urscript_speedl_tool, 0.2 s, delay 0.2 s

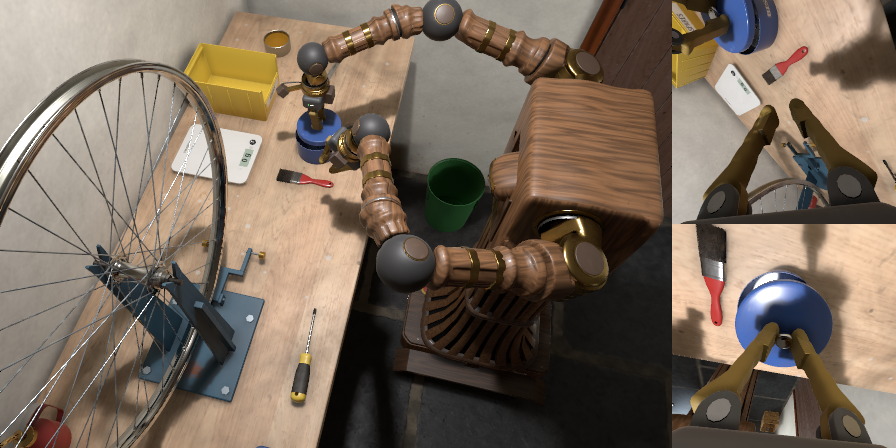R -71 1009 879, 1 100 0, 23 0 97, 15. L -36 935 687, -41 86 30, 70 51 -50, 16. Camera 1998, -2 87 49, 100 3 0

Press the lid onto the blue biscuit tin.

speedl(in_tool([0.002, 0.001, -0.001, 0.00, 0.00, 0.00]), a=5) # right
rq_move(255) # right
speedl(in_tool([0.000, 0.000, 0.000, 0.00, 0.00, 0.00]), a=5) # left
rq_move(214) # left
